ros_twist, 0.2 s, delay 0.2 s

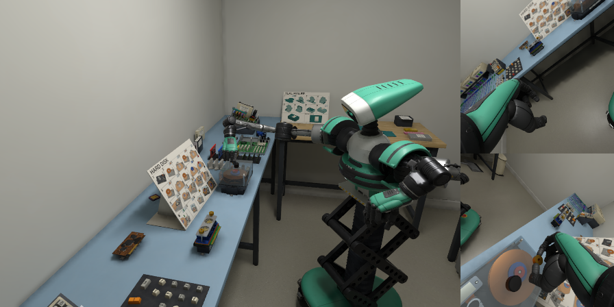R 568 -338 153, 0 -1 -100, 23 97 -1, 8, tips 17 30 107, 18 62 108, 6 44 66, -10 42 59, -22 41 53. L 330 403 224, -1 0 -100, -87 50 1, 21, tips 15 -22 125, 15 -72 126, 7 -43 74, -10 -40 66, -21 -39 60. Base. Camera 955 1002 762, -25 -90 -37, -96 27 -2

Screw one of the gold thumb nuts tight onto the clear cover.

right_twist: {linear: {x: -0.030, y: 0.070, z: -0.030}, angular: {x: 0.00, y: 0.03, z: 0.28}}
right_gripper: {position: 0.000}
right_thumb: {thumb_x: 0.000, thumb_y: 0.000, thumb_z: 0.000}
right_index: {index_x: 0.000, index_y: 0.000, index_z: 0.000}
right_middle: {middle_x: 0.000, middle_y: 0.000, middle_z: 0.000}
right_ring: {ring_x: 0.000, ring_y: 0.002, ring_z: -0.006}
right_little: {little_x: 0.000, little_y: 0.000, little_z: 0.000}
left_twist: {linear: {x: 0.000, y: 0.000, z: 0.000}, angular: {x: 0.00, y: 0.00, z: 0.00}}
left_gripper: {position: 0.021}
left_thumb: {thumb_x: 0.000, thumb_y: 0.000, thumb_z: 0.000}
left_index: {index_x: 0.000, index_y: 0.000, index_z: 0.000}
left_middle: {middle_x: 0.000, middle_y: 0.000, middle_z: 0.000}
left_ring: {ring_x: 0.000, ring_y: 0.000, ring_z: 0.000}
left_little: {little_x: 0.000, little_y: 0.000, little_z: 0.000}
cmd_vel: {linear: {x: 0.000, y: 0.000}, angular: {z: 0.00}}
